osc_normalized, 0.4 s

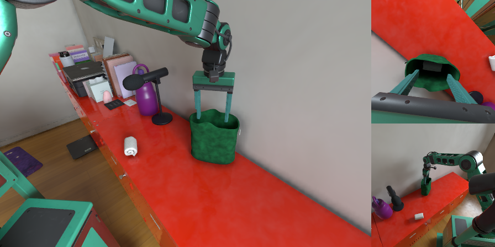R 702 502 864, 0 4 -100, -98 20 0, 92. Camera 672 -44 1228, -11 80 -59, 99 9 -6

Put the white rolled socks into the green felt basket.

[-0.646, 0.016, 0.140, -0.006, 0.010, -0.321, -1.00]
